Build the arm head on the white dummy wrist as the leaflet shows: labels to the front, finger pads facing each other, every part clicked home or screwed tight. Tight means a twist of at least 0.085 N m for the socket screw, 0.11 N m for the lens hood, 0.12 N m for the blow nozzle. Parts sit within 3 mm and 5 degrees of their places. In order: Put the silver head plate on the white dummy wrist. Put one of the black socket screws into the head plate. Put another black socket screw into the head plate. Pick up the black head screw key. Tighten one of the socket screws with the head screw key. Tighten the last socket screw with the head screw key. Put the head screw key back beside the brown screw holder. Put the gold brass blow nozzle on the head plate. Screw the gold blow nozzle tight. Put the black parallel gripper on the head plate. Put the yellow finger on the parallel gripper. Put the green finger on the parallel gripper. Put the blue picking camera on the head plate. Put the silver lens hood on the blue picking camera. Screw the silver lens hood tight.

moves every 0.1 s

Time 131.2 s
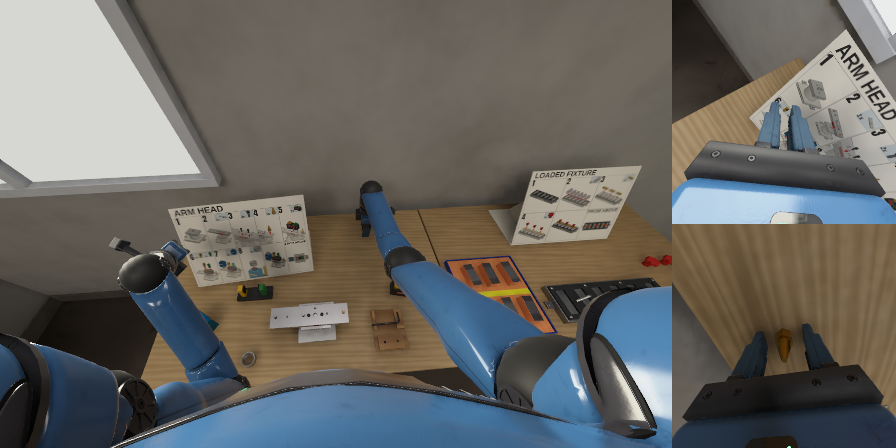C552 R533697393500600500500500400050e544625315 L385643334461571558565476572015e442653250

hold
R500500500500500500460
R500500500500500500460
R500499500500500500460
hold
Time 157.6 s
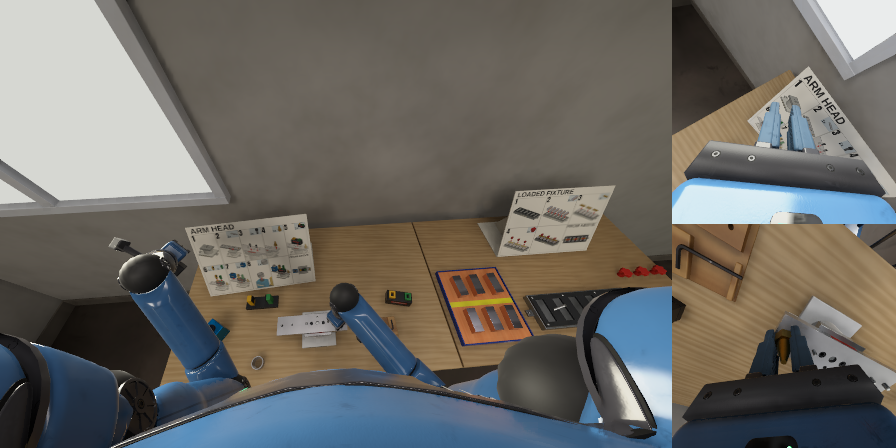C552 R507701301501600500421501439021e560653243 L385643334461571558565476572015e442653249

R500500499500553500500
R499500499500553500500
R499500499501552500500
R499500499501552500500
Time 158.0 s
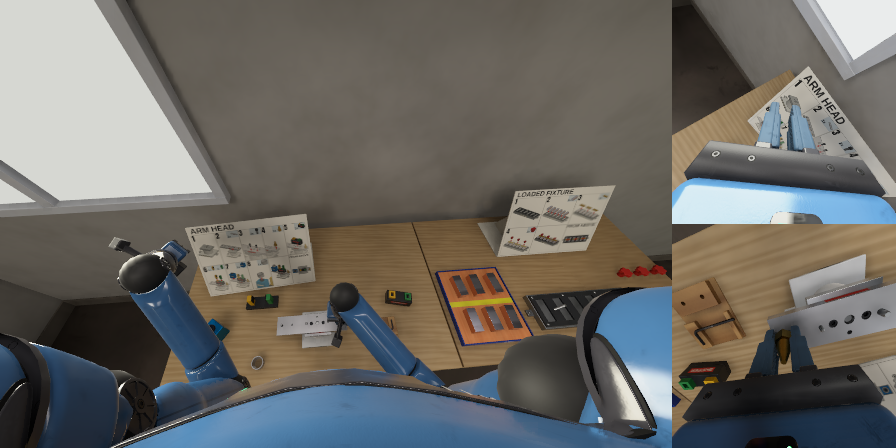C552 R507701301500600500400500504021e560653243 L385643334461571558565476572015e442653249

R499500499500553500500
R499500500500553500500
R499500500500553500500
R499500500500551499500
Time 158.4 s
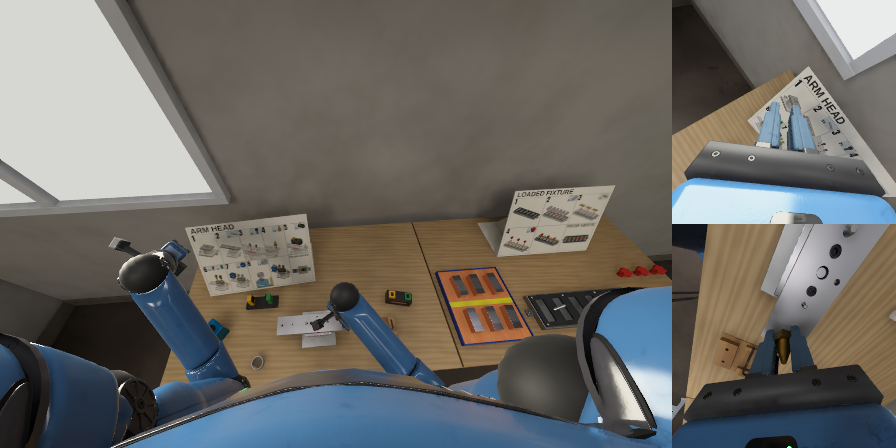C552 R506701302500600500441500581021e560653243 L385642334461571558565476572015e442653250

R499500500500542499500
R499500500500533500500
R499500500500529500500
R499500500500526500500
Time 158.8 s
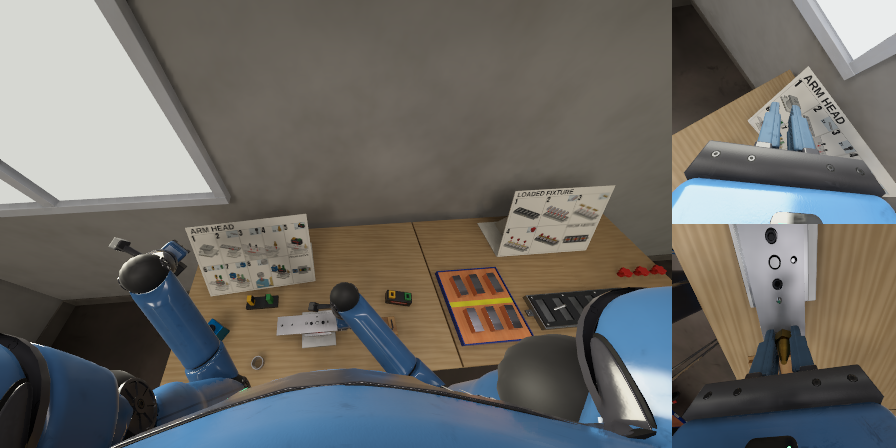C552 R506701301500600500491500600021e560653243 L385642334461571558565476572015e441653250

R499500500500517500500
hold
hold
R499500500500502500514
hold
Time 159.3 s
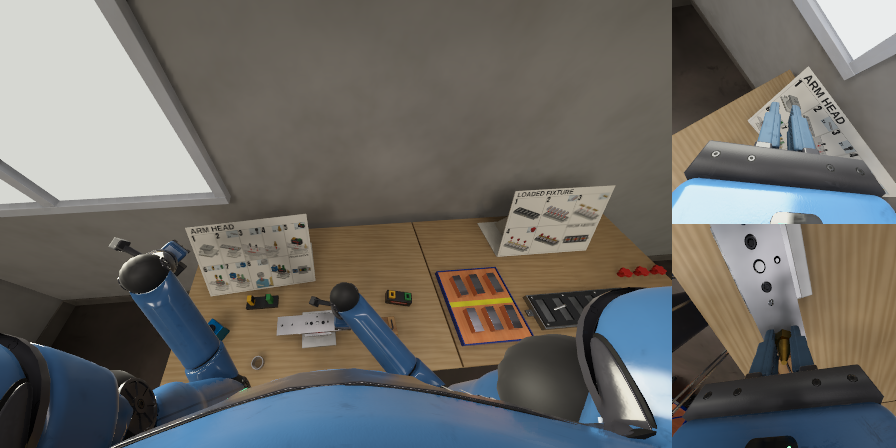C552 R506701302500600500504500600021e560653243 L385642334461571558565476572015e441653250

hold
hold
hold
hold
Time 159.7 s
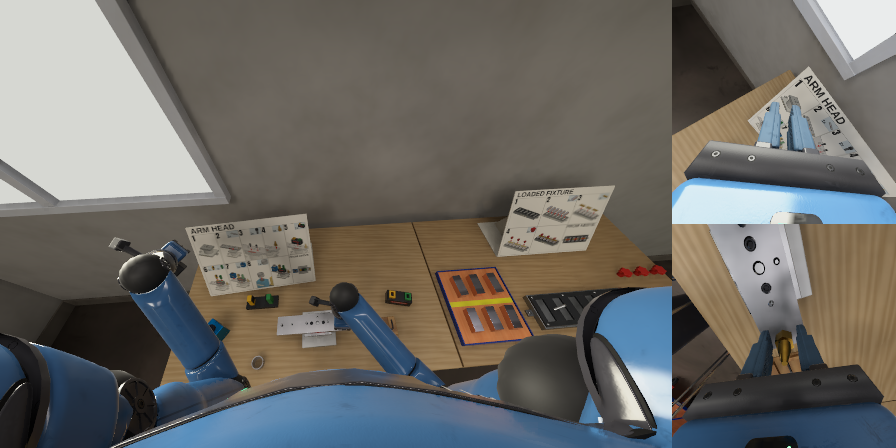C552 R506701302500600500506500600035e560653243 L385643334461571558565476572015e442653250

R500499500 L503500500501499498540
R500494500 L519504500505495490540
R500487500 L536509501509490481540
R501482500 L548512500511487474540
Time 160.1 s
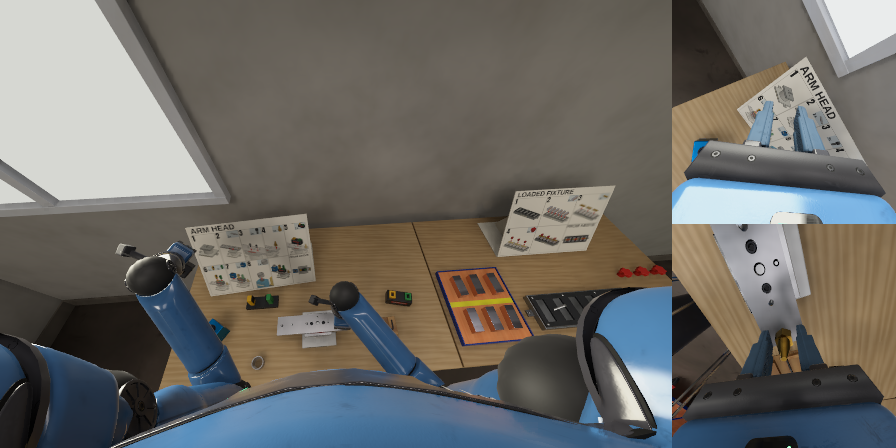C552 R506699301500600500506500600035e560653243 L391644334465572560558466574031e444653246

R501480499 L553512500510485469500
R501479499 L555513499508484467500
R500477501500500500500 L556514500506483467500
R502472508503501503500 L556514500504482467500
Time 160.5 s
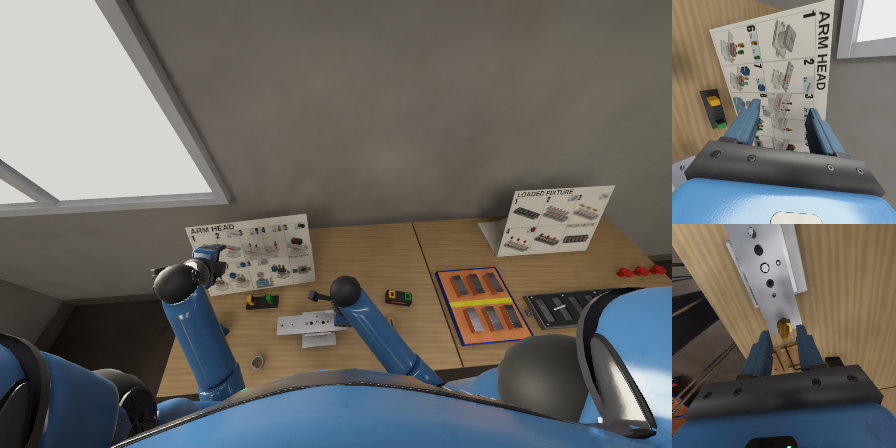C552 R506689302500600500506500600035e558653245 L417650334487576564510437577064e449653237

R505468516508503507500 L555513500502482467500
R510467525513506512500 L556513499499482467500
R513467532517507515500 L557514498496482467500
R515467535520508514500 L556515498494482468500
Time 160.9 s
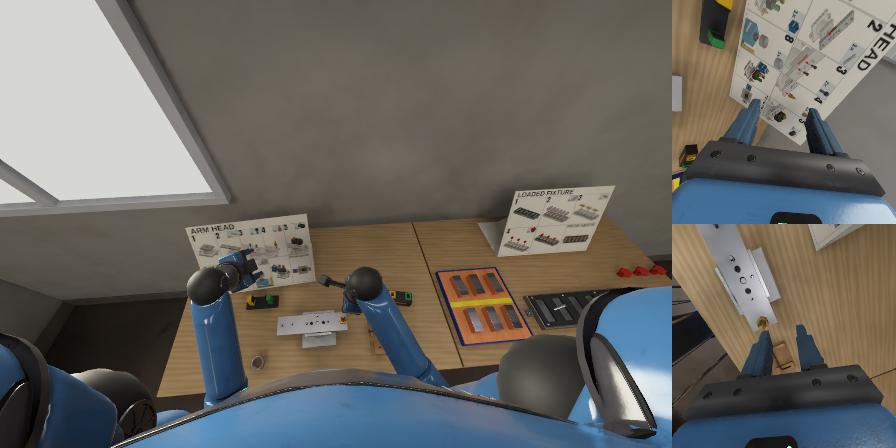C552 R510676310486598515513487598035e560653241 L438656334504578563464442573064e448652230

R515467536521509514500 L555515498492482469500
R515466537522508513500 L555516499489481469500
R515466537523508511500 L555516499487480470500
R516466537523509510500 L554517498485480472500
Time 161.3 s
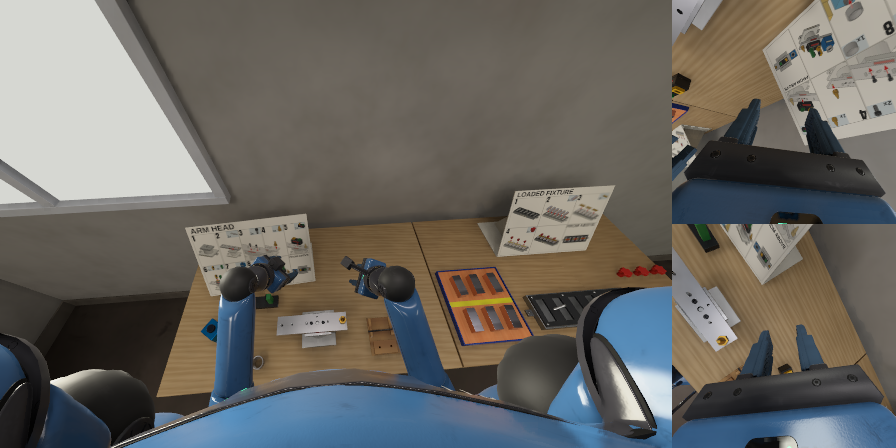C552 R517660328471581551532458585035e560652234 L465663333525580555421484559064e445652230

R517467536523510509500 L554518497483481473500
R518469536521510507500 L554518497482481475500
R520471537517510505500 L553518498480480477500
R523472539507511503500 L553519498479480479500
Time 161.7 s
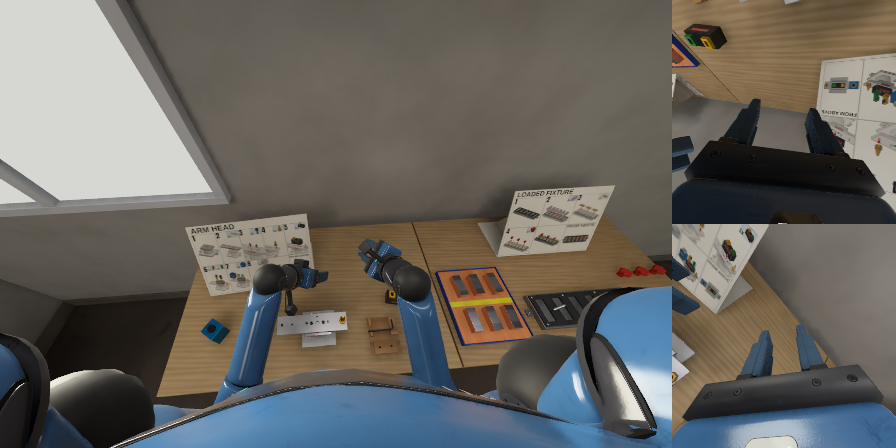C552 R525646344472559576548440564035e558652232 L488672331540581542409529531064e444653235

R525474540498512501500 L552520498478480480500
R525477542494512500500 L551520499476480482500
R525479543492512500500 L551521499475479483500
R526479541492511500500 L552521498474479485500
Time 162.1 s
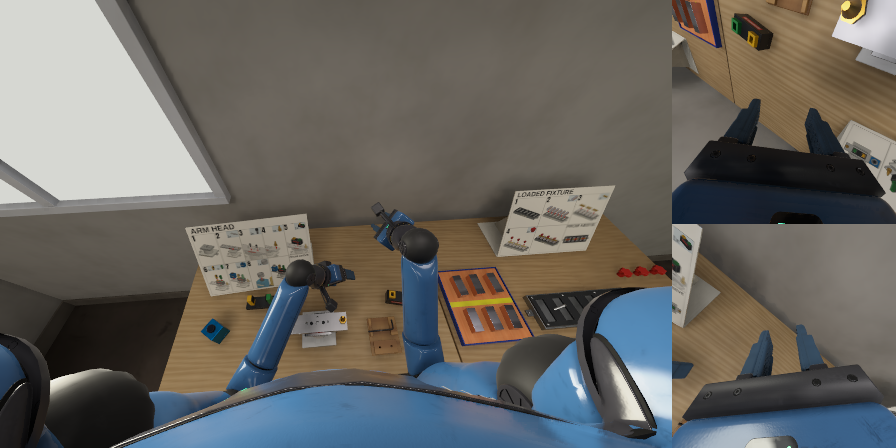C552 R535636359484562576558444558035e553653259 L508679330550582529416554493064e447653244

R525479538493511500500 L551521496473479486500
R521482531495509500500 L551520497473478488500
R515486523496507499500 L550521497472477490500
R509493512 L550521497471477492500
